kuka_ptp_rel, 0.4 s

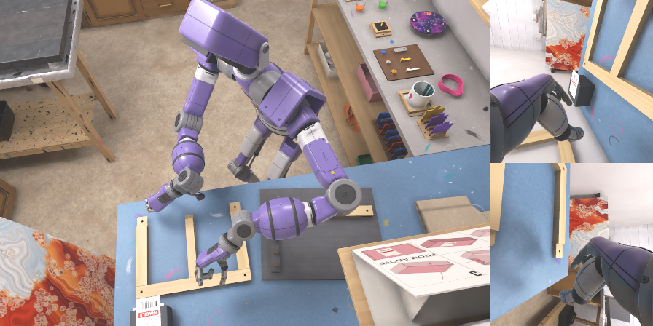R joints 66 -6 -58 80 -23 -102 21, 550 4 75, 13 -68 -72, 98 20 -1, 31, tips 15 15 124, 15 79 125, 6 43 74, -10 40 66. L joints 73 78 -56 111 37 -44 -4, 561 400 167, 45 55 -71, -77 64 0, 32, tips 15 -15 124, 15 -79 125, 6 -43 74, -10 -41 66. Torso joints 445. Base. Camera 571 644 1230, -29 -41 -87, -78 63 -4

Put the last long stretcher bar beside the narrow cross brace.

R: PTP_REL {A1 -0.05, A2 0.00, A3 -0.05, A4 0.20, A5 -0.09, A6 -0.16, A7 -0.02}
R: GRIP(31.4)
L: PTP_REL {A1 -0.07, A2 0.21, A3 0.01, A4 0.19, A5 -0.04, A6 0.09, A7 0.15}
L: GRIP(31.8)
SET_base({forward -39.2, left 20.2, turn_left 5.42})
